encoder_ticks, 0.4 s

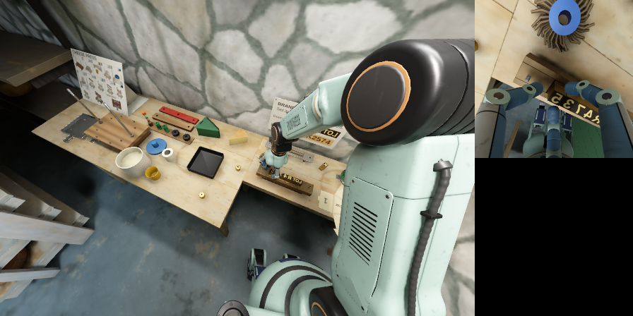R joints -16 28 115 -4 31 123, 408 123 77, -2 -1 -100, -24 -97 1, 35, tips 0 -25 146, 22 13 146, -23 13 146. Torso joints 281. Base. Camera 41 221 717, 53 9 -84, 16 -99 0
1865,2370,3353,1998,2398,3453,35,0,-25,146,22,13,146,-23,13,146,281,0,0,2048

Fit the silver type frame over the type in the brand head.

1886,2362,3294,2006,2464,3337,99,0,-59,147,51,30,147,-51,30,147,281,0,0,2048
